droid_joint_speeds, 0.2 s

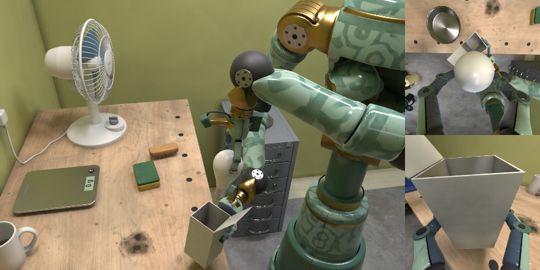R joints -11 28 -29 100 99 36 9, 374 -178 114, 99 -7 -13, -6 -99 11, 56, tips 0 -34 96, 0 33 97. L joints 81 -6 -73 81 -109 98 -55, 363 -146 317, 11 -11 -99, -74 -68 0, 46, tips 0 31 96, 0 -26 96. Torso joints 523. Camera 788 104 717, -66 -48 -57, -59 81 0

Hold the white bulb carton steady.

[0.00, -0.02, -0.04, 0.00, -0.05, 0.00, 0.00, 0.50, 0.000, 0.000, 0.000, 0.000, 0.000, 0.000, -0.20, -0.02, -0.21, -0.12, -0.17, -0.26, -0.07, 0.63, 0.000, 0.000, 0.000, 0.000, 0.000, 0.000, 0.000]
